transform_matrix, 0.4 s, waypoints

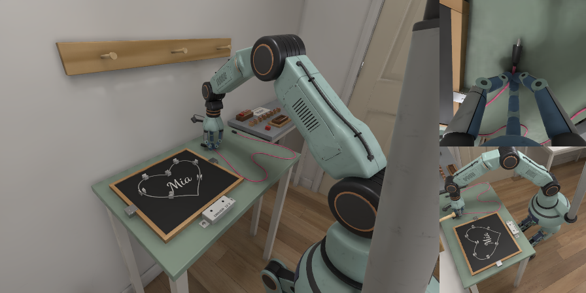R 547 -155 796, -1 1 -100, -13 -99 -1, 0, tips 0 -10 148, 6 4 148, -3 4 147. Base. Camera -10 448 1271, 56 -66 -50, -75 -66 3
matrix: 0.991 -0.134 -0.006 0.547 -0.134 -0.991 0.010 -0.155 -0.007 -0.009 -1.000 0.796; gripper: 0.000; thumb: 0.000 -0.010 0.148; index: 0.006 0.004 0.148; middle: -0.003 0.004 0.147
base: 0.000 0.000 0.000

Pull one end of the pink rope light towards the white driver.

matrix: 0.991 -0.133 -0.016 0.546 -0.133 -0.991 0.002 -0.158 -0.016 0.000 -1.000 0.788; gripper: 0.039; thumb: 0.000 0.020 0.128; index: -0.027 -0.015 0.117; middle: 0.028 -0.016 0.117
